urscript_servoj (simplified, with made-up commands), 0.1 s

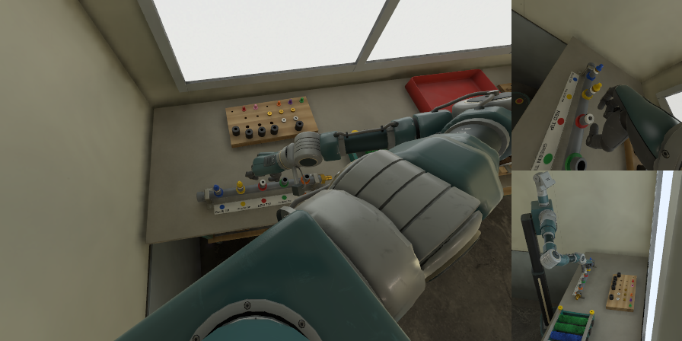R joints -20 76 -30 128 45 -25 0, 293 -201 114, 1 1 -100, 64 77 1, 19, tips 17 23 107, 17 70 107, 7 44 72, -10 41 62, -22 40 56. Torso joints 906. Base. Head -34 66. Camera 100 -39 754, 34 -23 -91, -57 -82 0
servoj([-0.3424, 1.3332, -0.5156, 2.2256, 0.7857, -0.4440, -0.0060])
rq_move(206)
set_thumb([0.017, 0.023, 0.107])
set_index([0.017, 0.070, 0.107])
set_middle([0.007, 0.044, 0.072])
set_ring([-0.010, 0.041, 0.062])
set_little([-0.022, 0.040, 0.056])
set_torso([0.906])
set_base([0.000, 0.000, 0.0000])
set_head([-0.6018, 1.1509])

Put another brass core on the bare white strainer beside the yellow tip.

servoj([-0.2887, 1.4232, -0.5042, 2.2279, 0.9213, -0.4217, -0.0291])
set_middle([0.007, 0.044, 0.074])
set_ring([-0.010, 0.042, 0.063])
set_little([-0.022, 0.040, 0.058])
set_base([0.000, 0.000, 0.0001])
